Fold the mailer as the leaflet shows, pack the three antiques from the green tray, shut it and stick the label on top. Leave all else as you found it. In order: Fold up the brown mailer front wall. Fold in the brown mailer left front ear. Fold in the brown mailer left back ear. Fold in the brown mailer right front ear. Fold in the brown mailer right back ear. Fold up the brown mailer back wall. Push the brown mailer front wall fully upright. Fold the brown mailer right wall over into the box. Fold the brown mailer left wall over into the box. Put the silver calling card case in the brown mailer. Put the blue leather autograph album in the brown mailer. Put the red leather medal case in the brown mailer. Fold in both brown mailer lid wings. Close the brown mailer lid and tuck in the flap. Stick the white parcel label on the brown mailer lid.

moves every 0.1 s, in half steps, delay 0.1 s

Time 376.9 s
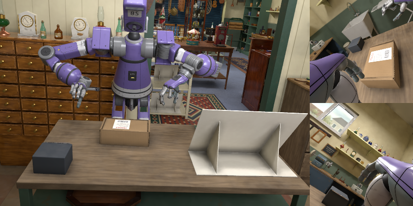C519 R413619575501557418501418443059t515509624i524584625m506584625r490540566e350582660 L526609569493600495581509558060t515491624i524416625m506415625r490460566e588580643

hold
hold
hold
R500500502
R500498502
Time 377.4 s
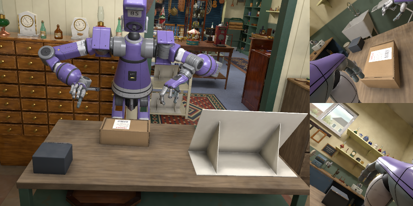C519 R413619575501558418501418442059t515509624i524584625m506584625r490540566e350582660 L526609568493600495581508557060t515491624i524416625m506415625r490460567e588580643

hold
hold
hold
hold
